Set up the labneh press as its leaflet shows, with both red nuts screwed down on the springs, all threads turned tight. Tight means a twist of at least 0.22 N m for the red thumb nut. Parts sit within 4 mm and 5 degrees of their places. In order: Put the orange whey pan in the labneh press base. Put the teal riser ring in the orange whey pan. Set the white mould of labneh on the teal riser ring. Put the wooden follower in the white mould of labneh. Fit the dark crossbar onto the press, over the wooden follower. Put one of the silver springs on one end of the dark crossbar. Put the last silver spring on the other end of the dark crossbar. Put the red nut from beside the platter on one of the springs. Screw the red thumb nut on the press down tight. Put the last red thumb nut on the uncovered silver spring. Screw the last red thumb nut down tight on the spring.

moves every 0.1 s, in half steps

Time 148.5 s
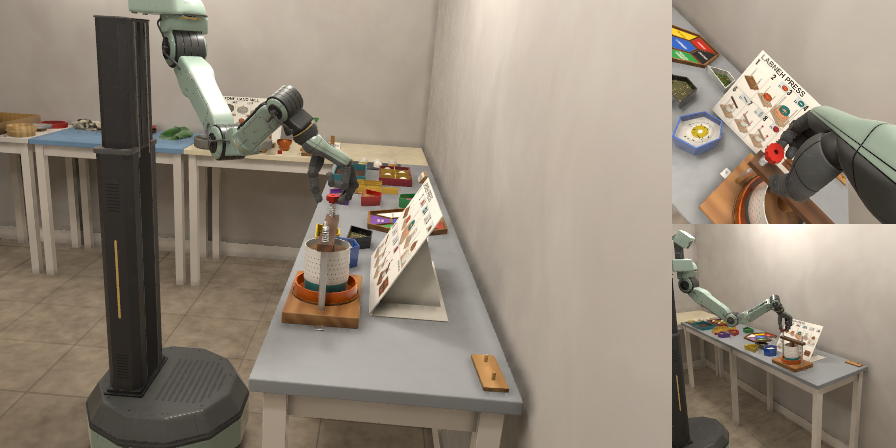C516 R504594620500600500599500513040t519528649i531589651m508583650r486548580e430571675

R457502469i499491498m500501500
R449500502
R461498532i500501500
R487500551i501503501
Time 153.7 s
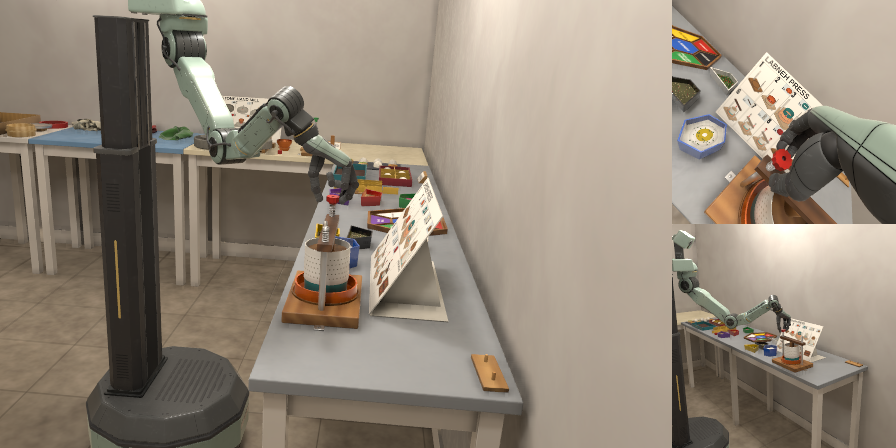C516 R505594625500600500599500512037t519529649i531586650m508585650r486548580e430575679

R513500502t500504500
Rt500504500m500501500
R503500503t500502500i500499500m500499500
Rt501511497i500494499m500495499r500500498
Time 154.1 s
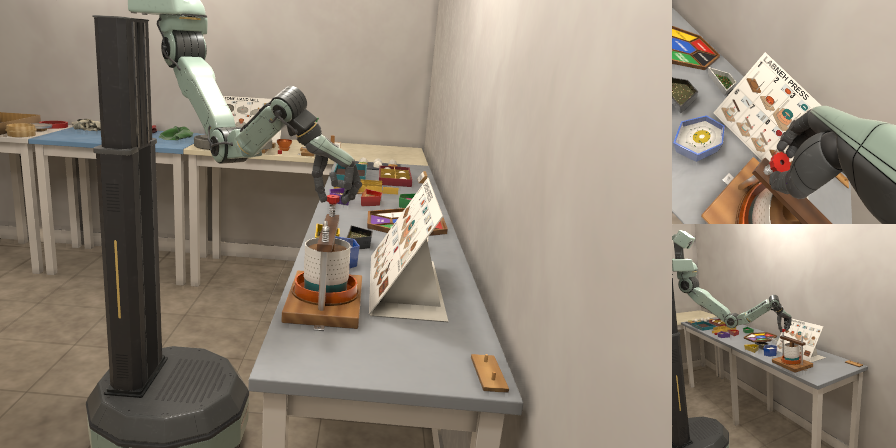C516 R506594626500600500599500512035t519531649i530586650m508585649r486548580e431575679

Rt502521494i499489498m499490497r500500496
R501500501500506500500t503531489i499486496m499487495
R504500502500518500500i499490497r500500496
R506498503500528500500t504529490i499488497m500490497r500500497
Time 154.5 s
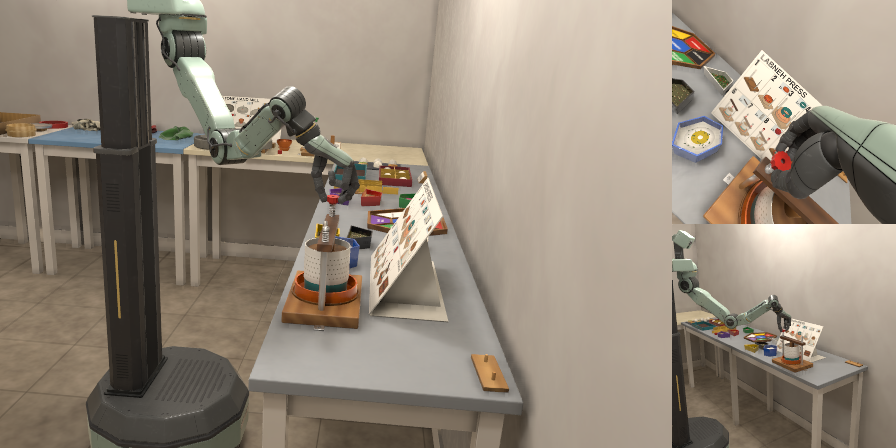C516 R505595626500600500600500506025t519535648i530580649m508578647r486549576e430576680

R506498503500534500500r500500497
R507498502500530500500r500501497
R507498502499516499500r500501497
hold
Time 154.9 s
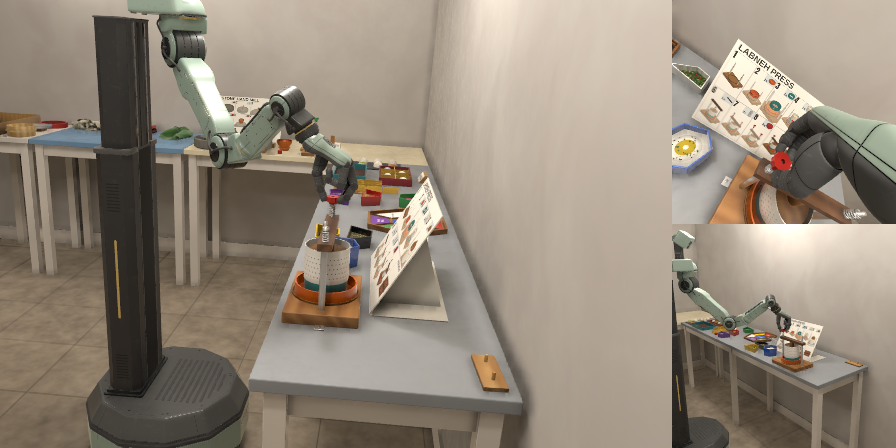C516 R506595626500600500599500486025t518535648i531579649m508578648r486549572e430580684

Rt505530489r500501497
R507498502500500500500
R507498502500508500500
R506500500500524500500r500501498
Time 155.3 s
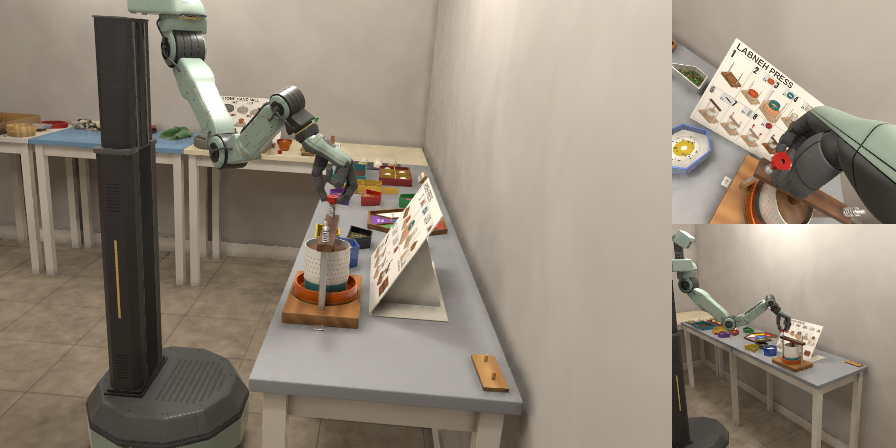C516 R506595626500600500599500484025t519535648i531579649m508578648r486550569e430580684

R506498500500538500500
R506498500500542500500
R506500500499544499500
R506500500499544499500
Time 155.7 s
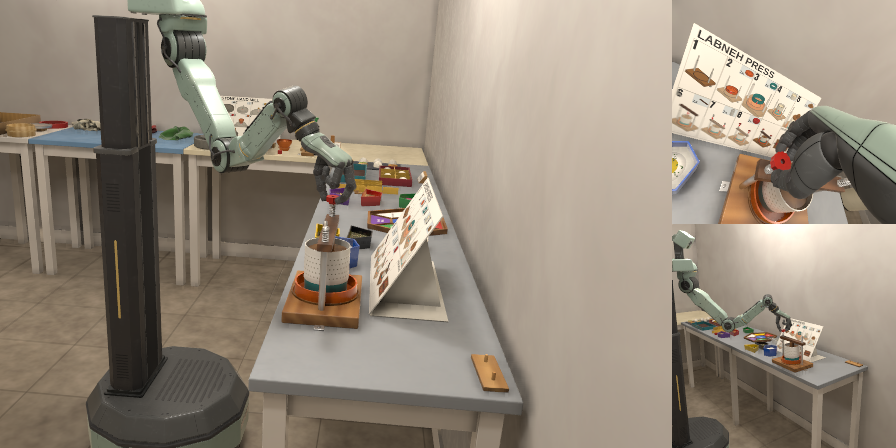C516 R506595626500600500589500455025t519535648i531579649m508578648r486551567e430584690

R506498500500544500500
R507498499499544501500
R507500499499544501500
R506498497500544500500
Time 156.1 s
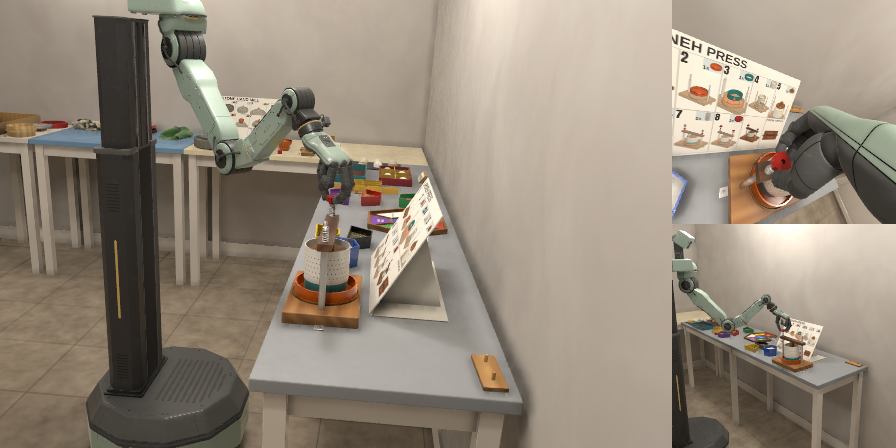C516 R506595626500600500570500428025t517535648i531579649m508578648r486551567e432586694

R506498497500544500500
R506500497497544500500
R504498496497540500500t508530490
R504498496500528500500
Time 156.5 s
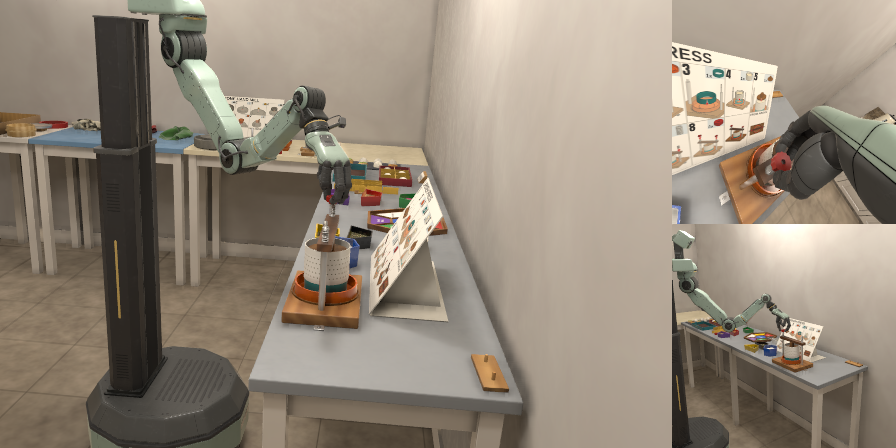C516 R506595626500600500544500410025t516535648i531578649m508579648r486551567e436586698

R504498496500518500500t510530489i498490497
R504498496500516500500
R503498497499516501500
R503498497499516501500t512530489
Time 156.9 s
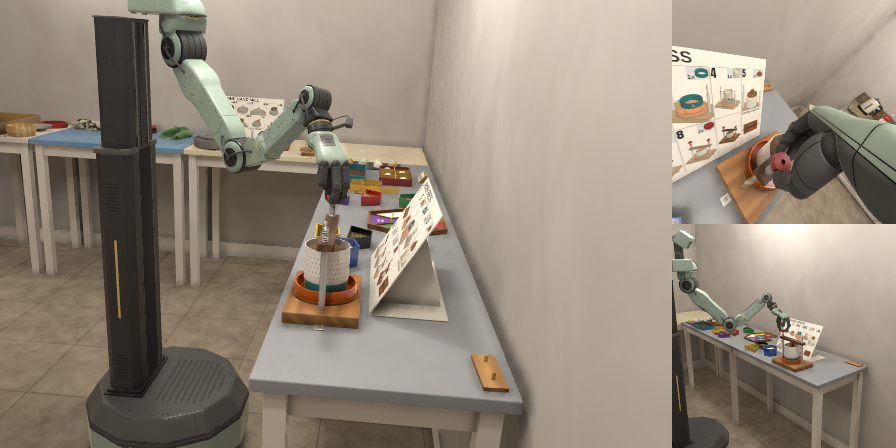C516 R506595626500600500532500405025t516535648i531578649m508579648r486551567e437585699

R504498496500516500500
R504498496499516499500
R503498494499516499500
R503498494500516500500
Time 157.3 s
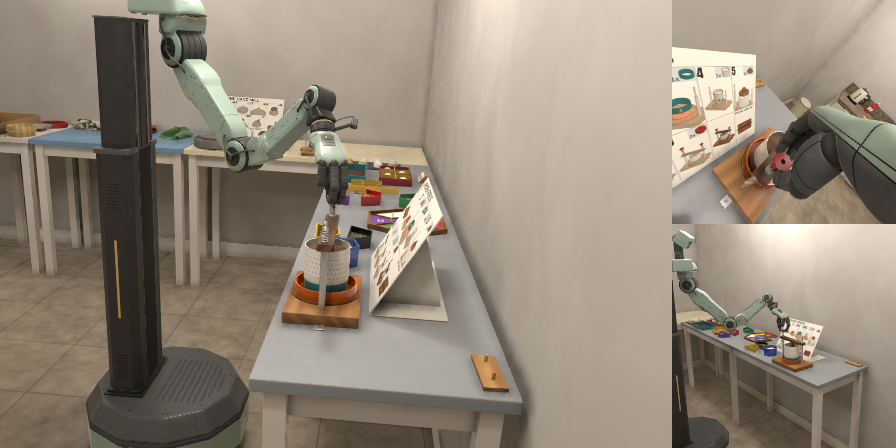C516 R506595626500600500522500402025t516535648i531578649m508578648r486551567e439585700

R504498496500516500500
R501502499500500500500t513530489m499490496
hold
hold
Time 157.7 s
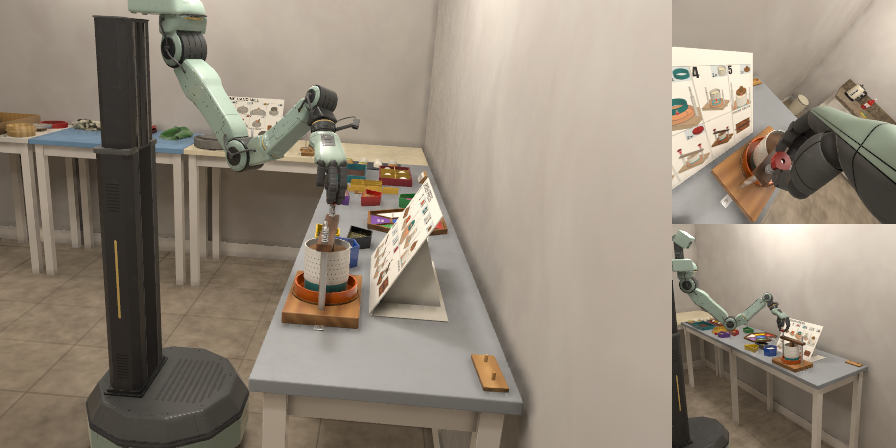C516 R506595626500600500520500402024t518536648i531579649m507578648r486551567e439585700

Ri497488496
hold
hold
R503500497500510500500
R503500497500524500500
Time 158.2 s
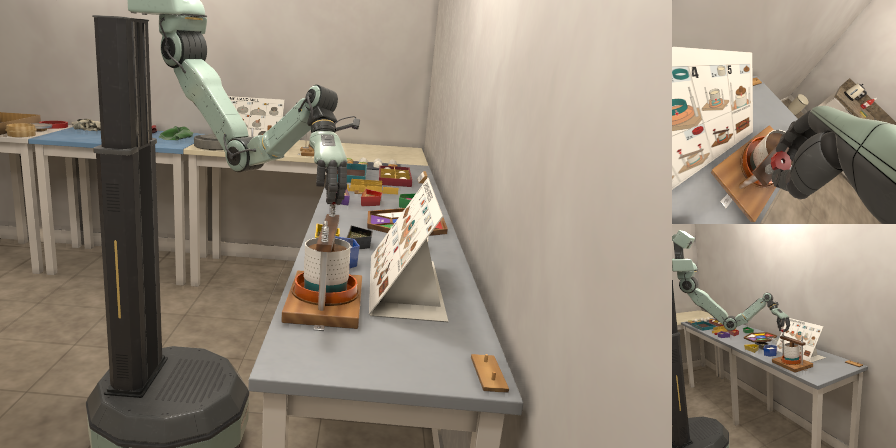C516 R506595626500600500518500402024t518536648i530580649m507578648r486551567e440584700

R503500497500532500500
R503500497500534500500
R502500496500526500500
hold
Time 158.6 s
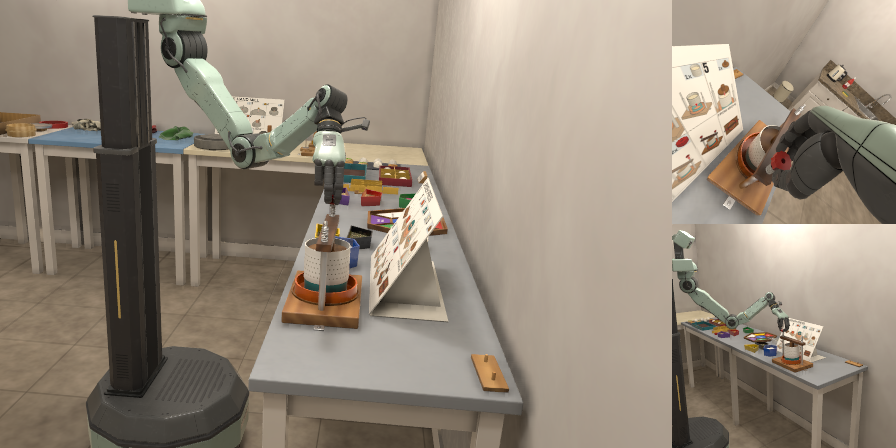C516 R506595626500600501497501400024t517536648i530579649m507578648r486551567e443582700

Rt513530490i498488497
hold
R501500499500500500500
hold
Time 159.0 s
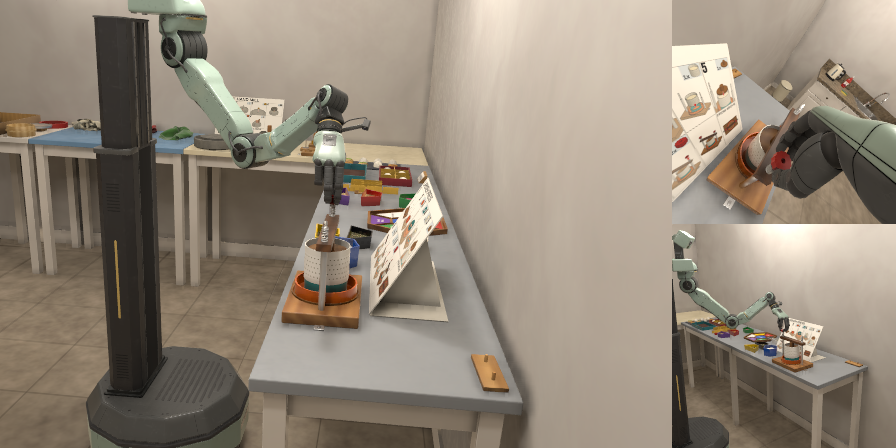C516 R506595627500600501497501400024t517536648i530580649m507579648r486551567e443582700

R500502497
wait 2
R502502496t508517495i499493498m500494498
R502502496500504500500t501502500i500499500m500499500
Rt500499500i500501500m500501500
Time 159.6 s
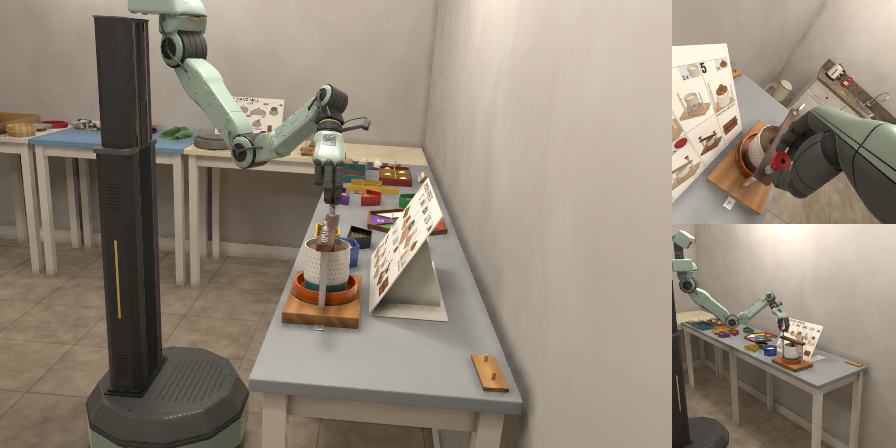C516 R506595626500600501496501400027t517534649i530580649m507579648r486551567e443582700

R503502497
Rt501501500i500502500m500501500
Rt502501500i500502500m500502500
Rt502497499i500505500m500505500
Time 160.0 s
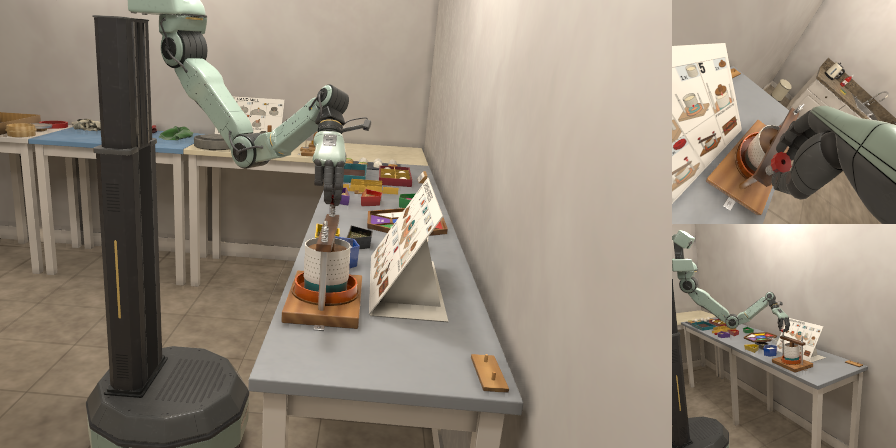C516 R506595626500600501496501400031t516532649i530582649m507581648r486551567e443581700

Rt503492500i500506501m500507501r500498505
Rt504492500m501506501r500497508
Rt502495500m501503501r500498510
Rt501499500i500499500m501500501
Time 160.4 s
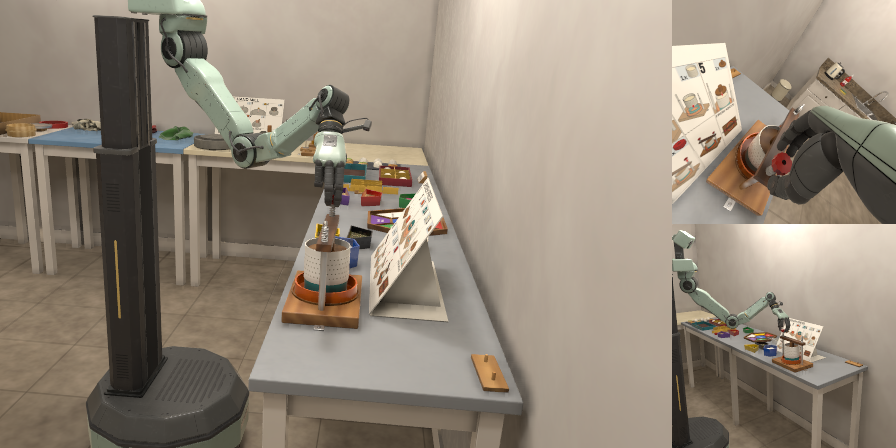C516 R506595626500600501496501400044t520524648i530587650m508587649r486548576e444581700

Rr500500504
R500496500t500501500i500499500r500500502
R499480501
R499458501r500500501
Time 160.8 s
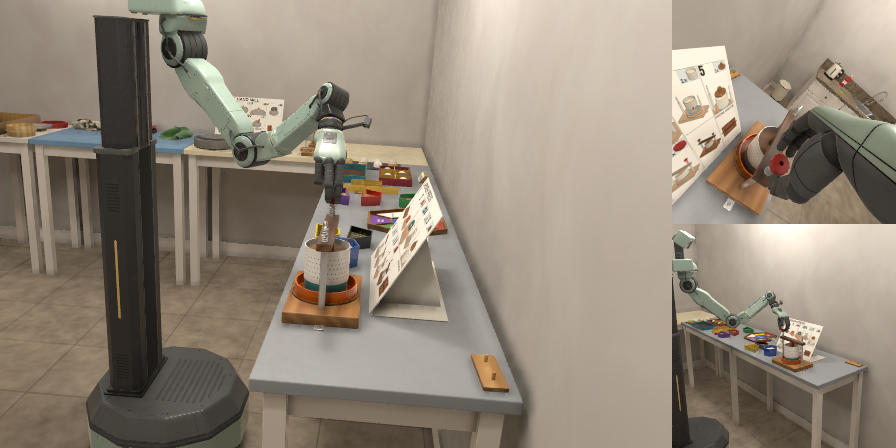C516 R506592626500600501495501400042t520525648i530586650m508586650r486548579e444581700

R499438501
R500424500
R500430500
R500442500
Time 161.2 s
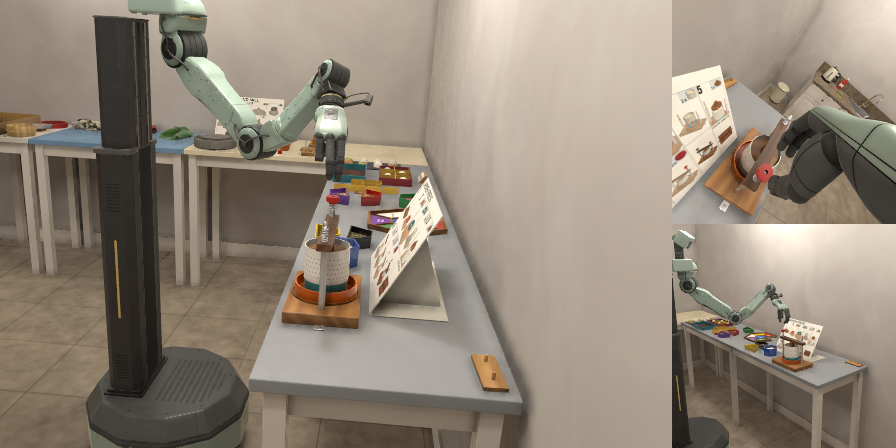C516 R506577626500600500495500400042t520525648i530586650m508586650r486548579e448574696

R500466500
R500486500
hold
hold
R500500500
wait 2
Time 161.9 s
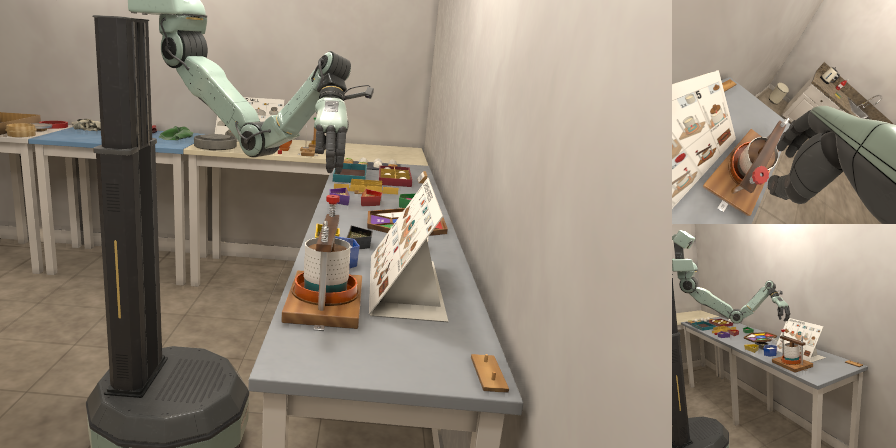C516 R506574626500600501496501400042t520525648i530586650m508586650r486548579e450571695

hold
B501500500
B509500500
B522500500
B534500500
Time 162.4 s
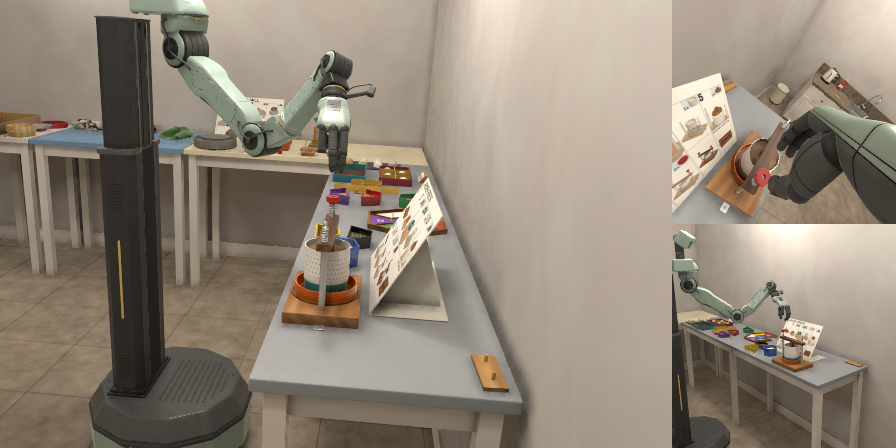C516 R509573626501600501495501400042t520525648i530586650m508586650r486548579e454572695

B540500501
B540500501
B532500500
B518500500
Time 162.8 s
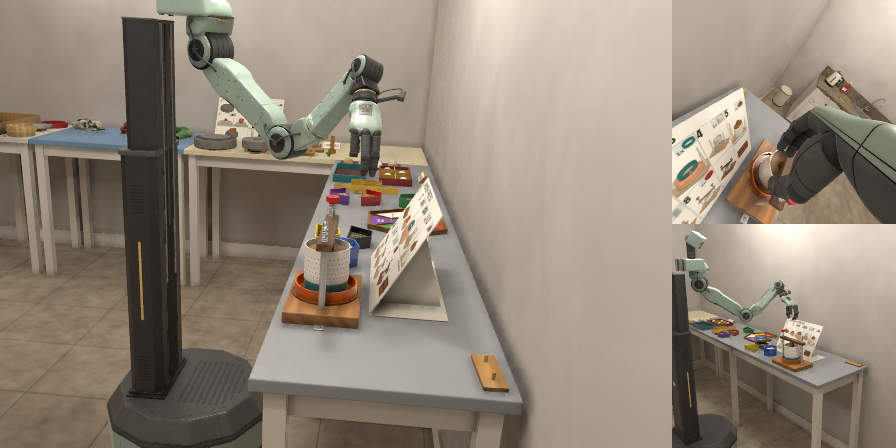C516 R529574625499600501496501400042t520525648i530586650m508586650r486548579e471571694

hold
hold
hold
hold
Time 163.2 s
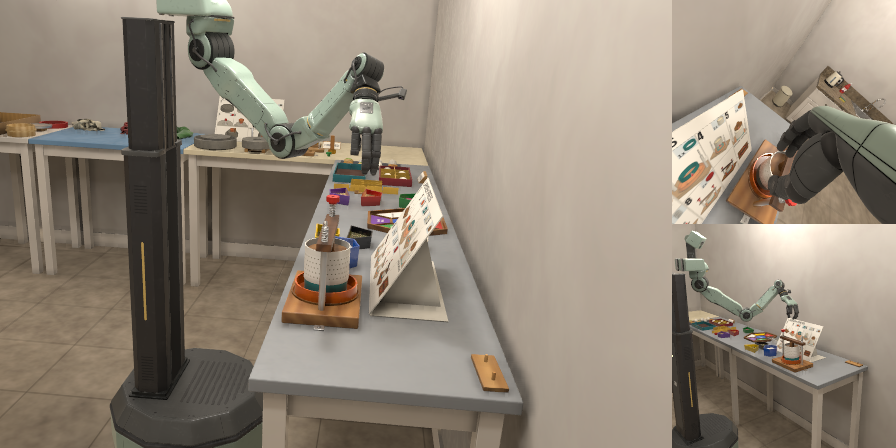C516 R528573625500600501496501400042t520525648i530586650m508586650r486548579e472571694

hold
hold
hold
hold
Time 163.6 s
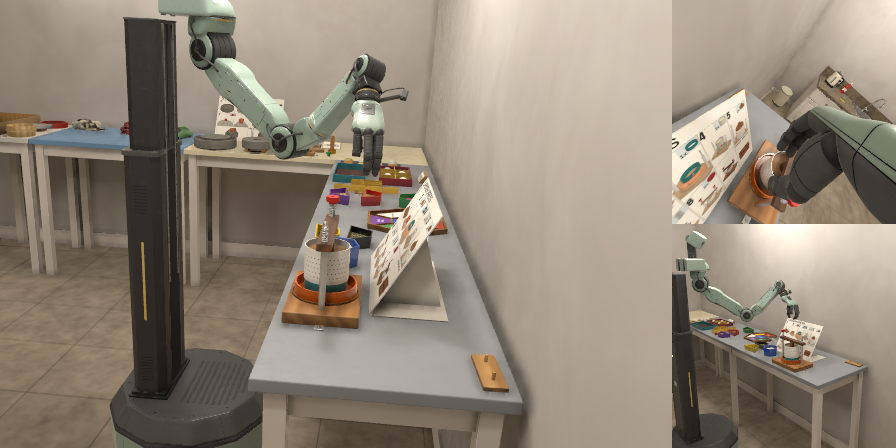C516 R529574625500600501496501400042t520525648i530586650m508586650r486548579e472572694

R499512525500490500500t500498500i500502500m500502500
R506526552500480500500
R507536577500474500500
R503538591500470500500
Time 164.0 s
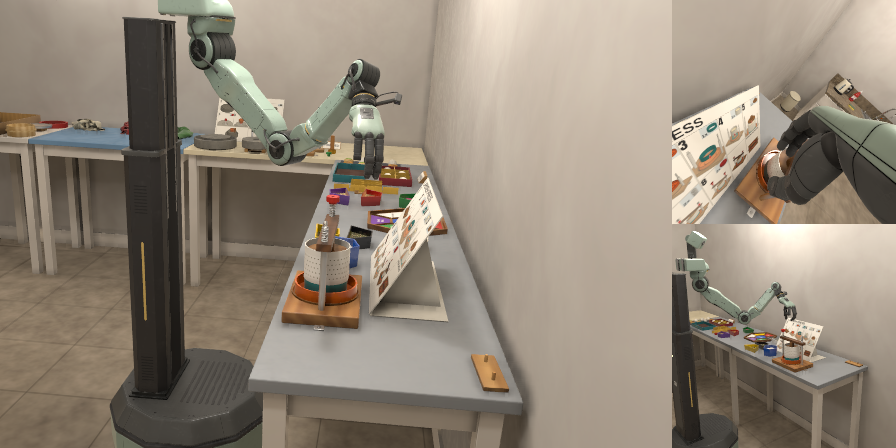C516 R529578635500600500509500400046t520524648i530588650m508588650r486548579e469579700

R500540596500468500500
R500540596500470500500
R502538598501470501500
R503536599501472501500
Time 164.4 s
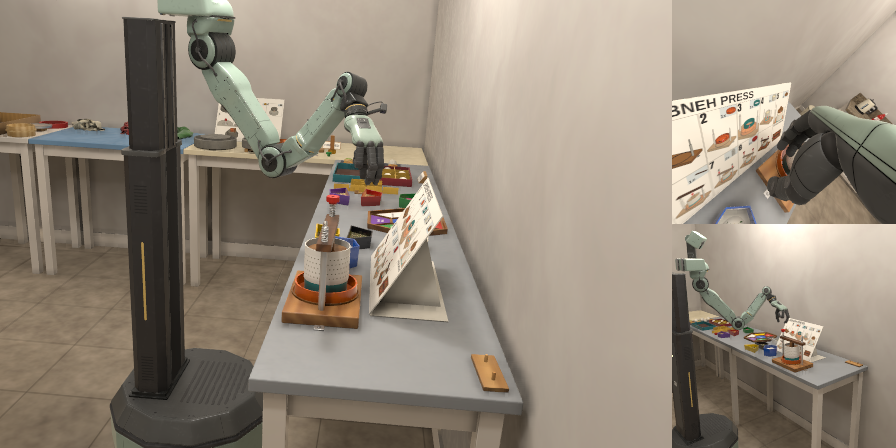C516 R529587657500600499532499405046t520523648i530588650m508588650r486548579e462591713

R502536600503474500500
R500534599503474500500
R499530600501474501500
R499528600501476501500
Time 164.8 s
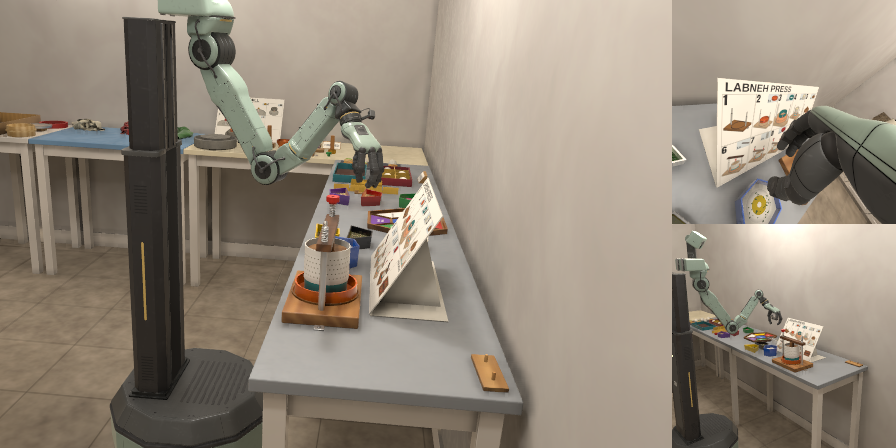C516 R529595679500600499551500414046t520523648i530588650m508588650r486548579e454599724

R499528600503476500500
R499528600503478500500
R496526600501480499500
R496524600500480500500
